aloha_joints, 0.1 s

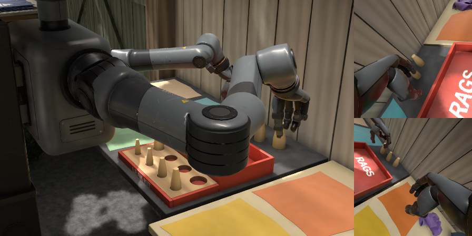R joints 17 88 -16 133 70 -58 34, 518 -259 236, 0 0 -100, 94 35 0, 34, tips 17 21 124, 26 72 125, 6 72 125, -13 40 67. L joints 46 42 -44 97 49 -66 22, 654 106 136, -2 2 -100, -87 49 2, 47, tips 17 -15 123, 26 -78 125, 6 -78 125, -13 -41 67. Torso joints 666. Base. Camera -249 -1027 722, 47 79 -40, 86 -51 0
[0.794, 0.737, -0.772, 1.686, 0.847, -1.150, 0.389, 0.49, 0.017, -0.015, 0.123, 0.026, -0.078, 0.125, 0.006, -0.078, 0.125, -0.013, -0.041, 0.067, 0.303, 1.544, -0.287, 2.321, 1.222, -1.020, 0.589, 0.36, 0.017, 0.021, 0.124, 0.026, 0.072, 0.125, 0.006, 0.072, 0.125, -0.013, 0.040, 0.067, 0.666, 0.000, 0.000, 0.000]

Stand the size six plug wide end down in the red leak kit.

[0.886, 0.618, -0.809, 1.484, 0.746, -1.136, 0.492, 0.49, 0.017, -0.015, 0.123, 0.026, -0.078, 0.125, 0.006, -0.078, 0.124, -0.013, -0.041, 0.066, 0.302, 1.545, -0.286, 2.321, 1.223, -1.019, 0.588, 0.36, 0.016, 0.020, 0.124, 0.026, 0.072, 0.125, 0.006, 0.072, 0.125, -0.013, 0.040, 0.067, 0.666, 0.000, 0.000, 0.000]
